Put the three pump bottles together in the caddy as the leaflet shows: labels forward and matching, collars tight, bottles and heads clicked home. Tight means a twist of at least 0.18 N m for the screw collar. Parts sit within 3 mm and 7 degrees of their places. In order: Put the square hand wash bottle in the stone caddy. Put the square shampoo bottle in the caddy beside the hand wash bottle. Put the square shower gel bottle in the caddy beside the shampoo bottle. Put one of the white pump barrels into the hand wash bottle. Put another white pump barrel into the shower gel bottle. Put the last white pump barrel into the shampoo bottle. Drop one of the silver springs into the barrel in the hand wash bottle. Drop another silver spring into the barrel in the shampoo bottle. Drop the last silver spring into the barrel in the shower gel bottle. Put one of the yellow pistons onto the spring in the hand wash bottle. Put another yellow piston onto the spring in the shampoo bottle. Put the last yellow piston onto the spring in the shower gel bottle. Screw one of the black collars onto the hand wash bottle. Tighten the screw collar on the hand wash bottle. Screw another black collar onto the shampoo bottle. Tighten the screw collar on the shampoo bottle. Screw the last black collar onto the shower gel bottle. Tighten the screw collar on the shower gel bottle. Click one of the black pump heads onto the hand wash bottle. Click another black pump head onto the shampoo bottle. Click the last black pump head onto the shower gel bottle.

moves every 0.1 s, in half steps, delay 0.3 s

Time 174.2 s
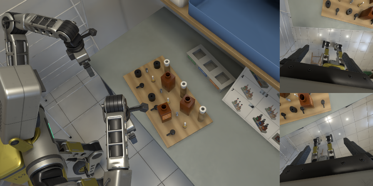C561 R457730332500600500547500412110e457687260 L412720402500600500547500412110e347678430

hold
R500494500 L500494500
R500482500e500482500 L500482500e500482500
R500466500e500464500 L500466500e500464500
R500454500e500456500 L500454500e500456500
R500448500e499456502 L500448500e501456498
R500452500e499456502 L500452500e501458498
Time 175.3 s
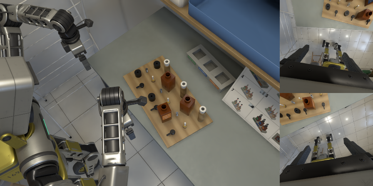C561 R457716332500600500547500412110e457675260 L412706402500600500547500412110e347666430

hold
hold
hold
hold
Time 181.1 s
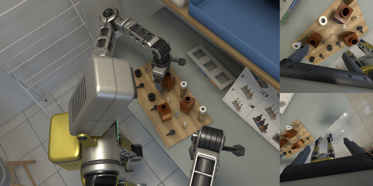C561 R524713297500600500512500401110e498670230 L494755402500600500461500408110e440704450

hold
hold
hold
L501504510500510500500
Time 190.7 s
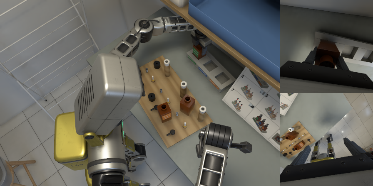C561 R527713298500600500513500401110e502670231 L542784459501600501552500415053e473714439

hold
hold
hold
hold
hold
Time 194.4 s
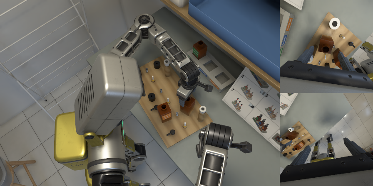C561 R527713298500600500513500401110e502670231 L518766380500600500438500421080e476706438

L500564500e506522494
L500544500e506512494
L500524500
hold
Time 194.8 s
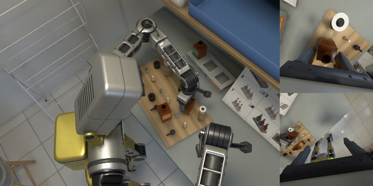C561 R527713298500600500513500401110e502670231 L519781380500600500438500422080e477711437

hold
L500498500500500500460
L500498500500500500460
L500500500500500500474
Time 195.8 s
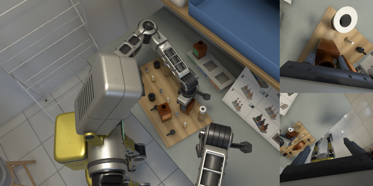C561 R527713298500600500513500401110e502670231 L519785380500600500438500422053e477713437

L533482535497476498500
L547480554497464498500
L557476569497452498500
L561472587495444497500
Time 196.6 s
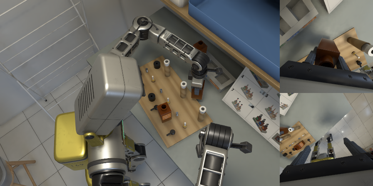C561 R527713298500600500513500401110e502670231 L534775399503600496478497402053e473710440

L549500605499442497500
L541508590499452497500
L533512571499462497500
L524512550501472498500
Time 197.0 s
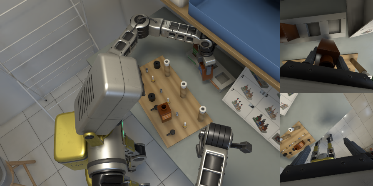C561 R527713298500600500513500401110e502669231 L546771423508600495526493404053e471709441

L516510532501482498500
L507506516501492498500
L503502504
hold
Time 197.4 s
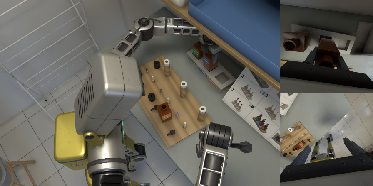C561 R527713298500600500513500401110e502669231 L552773438510599497550492414053e475711439

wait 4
L501502498
L501506498
L501508498503500499500
L500508500
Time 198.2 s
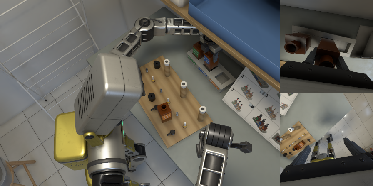C561 R527713298500600500513500401110e502669231 L553774439511599497552492415053e475711438

L500508500
L500508500
L497506501
L492504502
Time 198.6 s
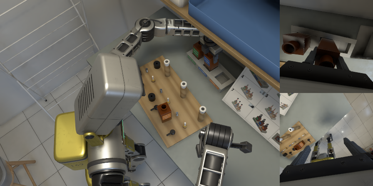C561 R527713298500600500513500401110e502669231 L553775438511599498552493415053e475712438

L492504502499500502500
L497506501500500504500
L501508498501498507500
L501510498501498507500
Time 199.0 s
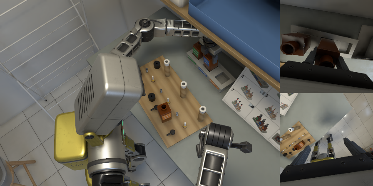C561 R527713298500600500513500401110e502669231 L552777439511599498552493415053e475712439

L502510497501500507500
L502510497501500510500
L502512497501500510500
L502512497501500507500
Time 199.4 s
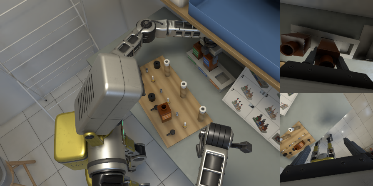C561 R527713298500600500513500401110e502669231 L553778439508600499552495415053e477713437

L501510498501500507500
L504510497
L501512498
L500512500
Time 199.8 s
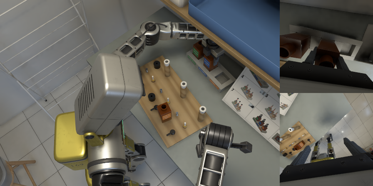C561 R527713298500600500513500401110e502669231 L554780439503600500552499415053e481714434

L500510500
L500510500
L501510498e506498497
L501512498499500502500
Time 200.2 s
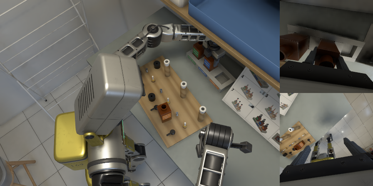C561 R527713298500600500513500401110e502669231 L554783438501600501552500415053e483715432

L500516500
L498520499
L498526499500500500500
L498530499
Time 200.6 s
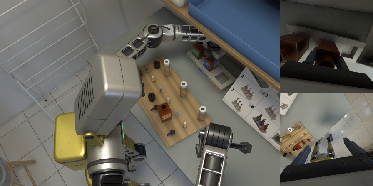C561 R527713298500600500513500401110e502670231 L554784439500600501552500415053e484715431

hold
L502502501
L500502500
hold
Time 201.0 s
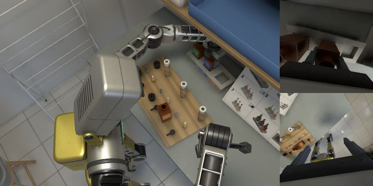C561 R527713298500600500513500401110e502670231 L554784439501600501553500415053e484715431

hold
hold
hold
L499502497500500500514
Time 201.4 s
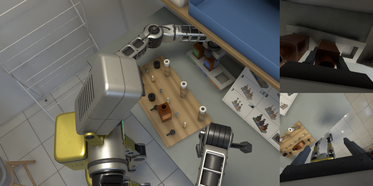C561 R527713298500600500513500401110e502670231 L554784439500600501553500415053e484715431

hold
hold
L500500500
hold
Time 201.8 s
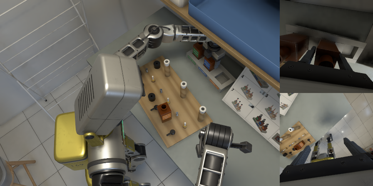C561 R527713298500600500513500401110e502670231 L554785438500600500552500415067e484715431

hold
L500482500
L500464500
L500450500
L498446499
L490456490
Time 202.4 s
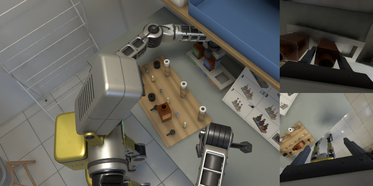C561 R527713298500600500513500401110e502670231 L554782438500600501553500415067e483714432

L478470474499502502500
L462478458498504503500
L448478441498504503506
L434478426498506503500e455484532
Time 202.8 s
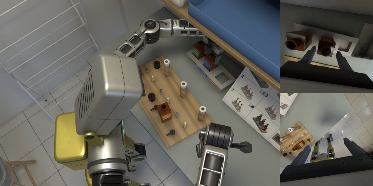C561 R527713298500600500513500401110e502670231 L553772437500600501552500415067e481710434

L425478414498506503506e455484527
L422478406497504505500e464488519
L422480403496504507500e474492513
L419486404496506507500e481496510
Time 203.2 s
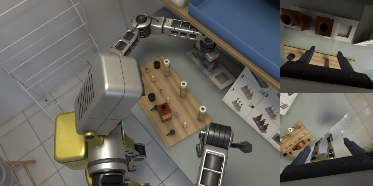C561 R527713298500600500513500401110e502669231 L540767423498600500549501413079e473707440

L418492405496506503500e484498507
L415498411498506499500e488500505
L411502413501508498500e494498503
L411506413501508498500
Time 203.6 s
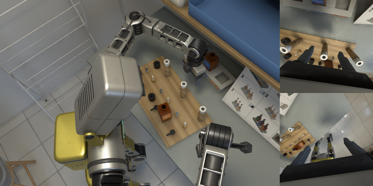C561 R527713298500600500513500401110e502670231 L523763402495600498545501411079e466705444

L414510417499508497500
L423510429499508497500
L438510442502506497500
L457510458501504498500
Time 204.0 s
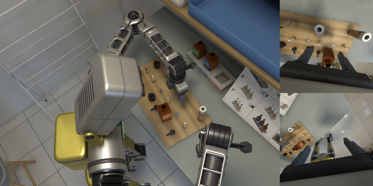C561 R527713298500600500513500401110e502670231 L504764383498600499541501409079e465705444

L472508473
L486506488
L495502497
hold
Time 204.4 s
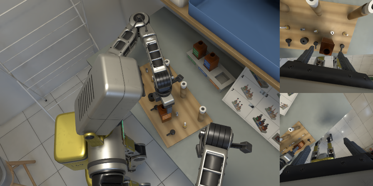C561 R527713298500600500513500401110e502670231 L492766372500600501537501407079e471706441

hold
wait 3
L501522498501502498500
L501544498501504498500
L500564500
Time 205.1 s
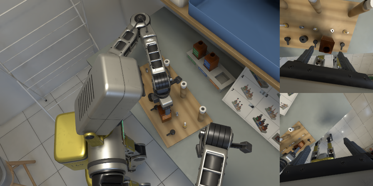C561 R527713298500600500513500401110e502670231 L491766371500600500537500407079e472706441

L502574501500502500500e504528497
L500564500
L500546500
L500524500
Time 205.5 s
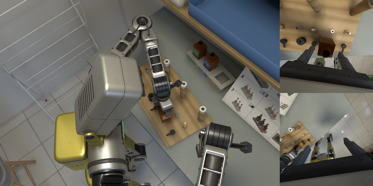C561 R527713298500600500513500401110e502670231 L491775371500600501535500406079e472711440

hold
hold
L500498500500502500460
hold
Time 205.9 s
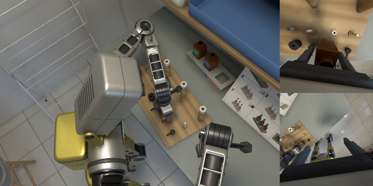C561 R527713298500600500513500401110e502670231 L491785371500600501535500406079e473715439

L500500500
hold
hold
hold
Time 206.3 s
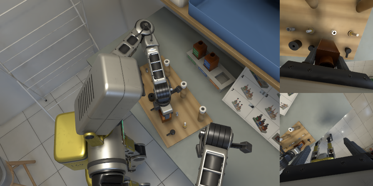C561 R527713298500600500513500401110e502670231 L491785371500600501534500406053e473715439

L503484499
L509468500500504500500
L528456507499516502500
L550452510500528504500
L573450518501540503500
L591450526502550501500
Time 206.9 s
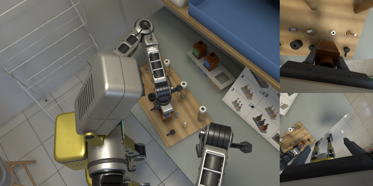C561 R527713298500600500513500401110e502670231 L492782371500600500533500405053e473713440

L605464538504554497500
L616484551504556493500e517482487
L618502564503558490500
L615510574501558489500
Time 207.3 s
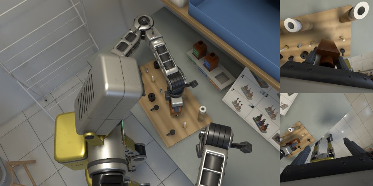C561 R527713298500600500513500401110e502670231 L507771375498600501504501400053e475707439

L607512583503556490500
L603510590502556492500
L600510591502556492500
L594512590501552494500
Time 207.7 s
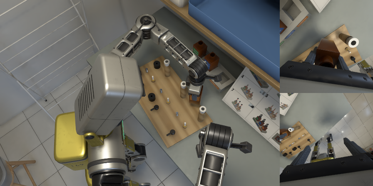C561 R527713298500600500513500401110e502670231 L532770388504600502463503407053e478706437

L582512578501546494500e534506473
L568512563501538494500
L549510544502526497500
L530510528501516498500
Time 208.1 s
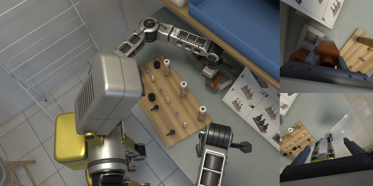C561 R527713298500600500513500401110e502670231 L554772408509600499429506430053e482709434

L515506513501508498500
hold
hold
hold
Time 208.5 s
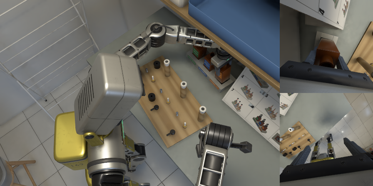C561 R527713298500600500513500401110e502669231 L565774418511599497416508446053e488710428

hold
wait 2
L502502501
L503506502
L502508501
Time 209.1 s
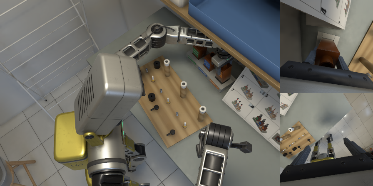C561 R527713298500600500513500401110e502669231 L566774418511599497416508447053e488710428

L500508500
L500508500
L502508501
L499506502
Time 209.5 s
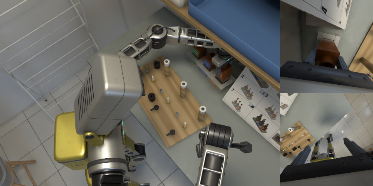C561 R527713298500600500513500401110e502669231 L566775419511599497416508447053e488711427

L493504501
L492504502
L497506501501502503500
L500510500501502507500
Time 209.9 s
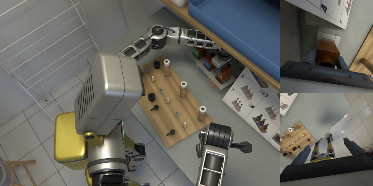C561 R527713298500600500513500401110e502669231 L566777419511599497416508447053e488712427

L501512498502500508500
L501512498502498508500
L503510499502498508500
L503510499501500507500
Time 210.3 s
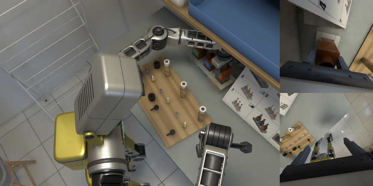C561 R527713298500600500513500401110e502669231 L566778419509600498415507448053e489712426

L503512499501500507500
L503510499501500507500
L503508499502500505500
L501510498
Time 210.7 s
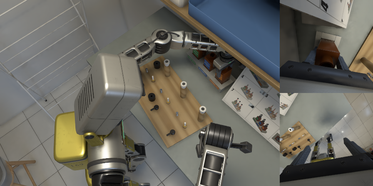C561 R527713298500600500513500401110e502669231 L566780419504600499415503448053e492714422

L500512500
L500510500
L500510500
L500510500
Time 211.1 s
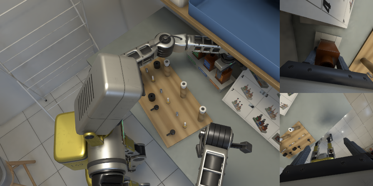C561 R527713298500600500513500401110e502669231 L567783418501600500415501448053e495715418

L500510500
L500516500
L500520500
L500524500
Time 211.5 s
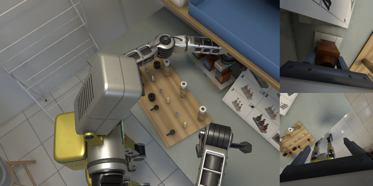C561 R527713298500600500513500401110e502669231 L567784418501600500415501448053e495716417

L500528500
L500530500
hold
L502502501
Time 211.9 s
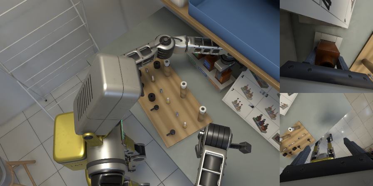C561 R527713298500600500513500401110e502669231 L567784418501600500415501448053e496716417

hold
L500502500500500500500
hold
hold
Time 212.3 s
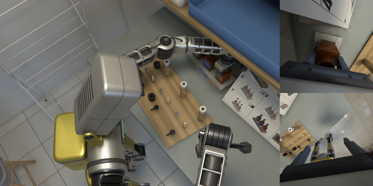C561 R527713298500600500513500401110e502669231 L567784418501600500415501448053e496716417

hold
L500504500500500500514
hold
hold
hold
